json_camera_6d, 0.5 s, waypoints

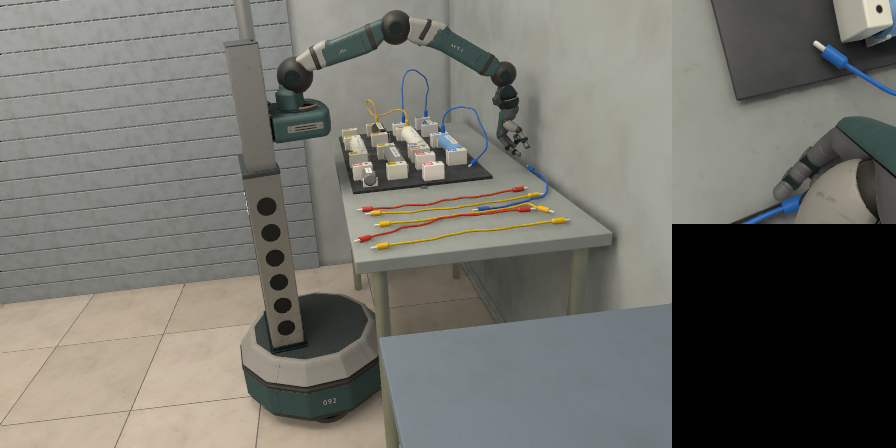R 581 -235 1645, 55 81 -21, -26 41 87, 15, tips 15 25 124, 15 67 126, 6 43 74. Base. Camera 1371, -10 -92 -39
{"arm": {"position": [0.581, -0.235, 1.645], "rotation": [-0.792, 0.428, -0.436, -0.261, 0.408, 0.875], "gripper": 0.015, "thumb": [0.015, 0.025, 0.124], "index": [0.015, 0.067, 0.126], "middle": [0.006, 0.043, 0.074]}, "base": [0.000, 0.000, 0.000]}

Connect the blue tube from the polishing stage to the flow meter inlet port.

{"arm": {"position": [0.556, -0.249, 1.667], "rotation": [-0.949, 0.295, 0.108, 0.180, 0.230, 0.956], "gripper": 0.015, "thumb": [0.015, 0.025, 0.124], "index": [0.015, 0.068, 0.126], "middle": [0.006, 0.043, 0.074]}, "base": [0.000, 0.000, 0.000]}
